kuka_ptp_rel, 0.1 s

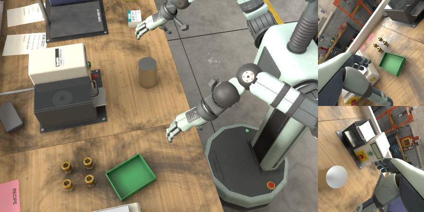R joints 152 32 52 102 71 -11 -33, 519 -237 268, 0 -21 -98, 100 0 0, 81, tips 13 -26 94, 18 102 96, 3 102 98, -10 103 94. L joints 151 38 59 98 71 -16 -32, 517 221 294, 0 0 -100, -100 0 0, 81, tips 13 10 103, 18 -89 104, 3 -89 105, -11 -90 102. Torso joints 693. Camera 698 665 1115, -12 -55 -82, -98 21 0

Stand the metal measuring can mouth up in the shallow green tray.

R: PTP_REL {A1 -1.31, A2 -3.80, A3 -2.76, A4 1.35, A5 -1.42, A6 2.91, A7 2.49}
R: SET_thumb({thumb_x 0.0, thumb_y 1.7, thumb_z 1.8})
L: PTP_REL {A1 0.07, A2 0.06, A3 0.02, A4 0.10, A5 0.04, A6 0.00, A7 0.03}
